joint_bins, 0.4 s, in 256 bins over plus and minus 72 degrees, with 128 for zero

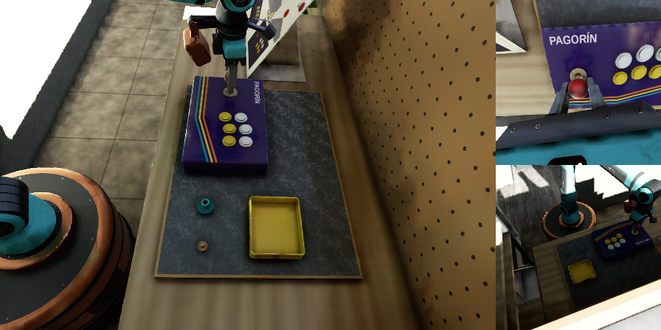R joints -2 9 94 0 77 -168, 742 28 116, 0 0 -100, -17 -99 0, 32. Camera 539 -540 600, 25 50 -83, 93 -35 8

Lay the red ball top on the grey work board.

128 128 128 128 128 130 103
